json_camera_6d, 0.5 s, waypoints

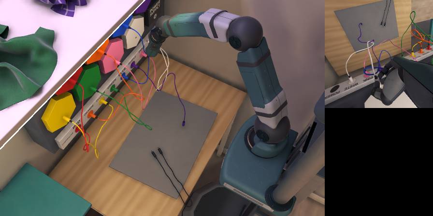R -50 -279 1443, -19 -41 89, -33 88 34, 2, tips 18 33 107, 18 56 108, 6 45 63. Base. Camera 1493, 1 -55 -83
{"arm": {"position": [-0.050, -0.279, 1.443], "rotation": [0.925, 0.228, 0.302, -0.327, 0.883, 0.335], "gripper": 0.002, "thumb": [0.018, 0.033, 0.107], "index": [0.018, 0.056, 0.108], "middle": [0.006, 0.045, 0.063]}, "base": [0.000, 0.000, 0.000]}

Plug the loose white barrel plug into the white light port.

{"arm": {"position": [-0.089, -0.296, 1.457], "rotation": [0.925, 0.211, 0.315, -0.316, 0.888, 0.334], "gripper": 0.000, "thumb": [0.020, 0.054, 0.095], "index": [0.023, 0.037, 0.095], "middle": [0.006, 0.045, 0.063]}, "base": [0.000, 0.000, 0.000]}
